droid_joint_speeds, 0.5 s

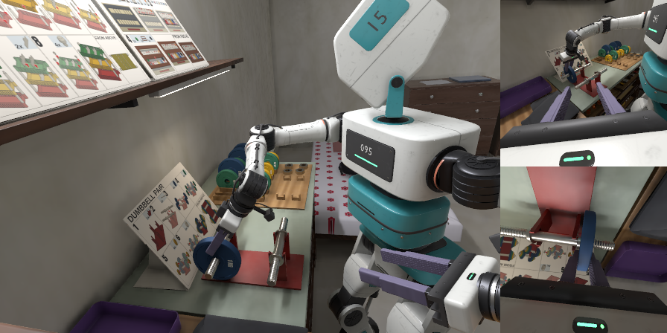R joints 91 11 -95 82 58 -92 101, 603 -79 143, 49 -28 -83, 49 87 0, 24. L joints 80 116 -86 123 -16 60 -87, 325 285 284, 36 -88 -30, -93 -38 0, 64. Torso joints 351. Base. Camera 638 640 695, -22 -89 -40, -96 28 -10

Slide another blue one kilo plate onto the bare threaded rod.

[0.00, 0.00, 0.00, -0.01, 0.00, 0.00, 0.00, 0.72, 0.00, 0.00, 0.00, -0.01, 0.00, 0.00, 0.00, 0.50, 0.000, 0.000, 0.000, 0.000]
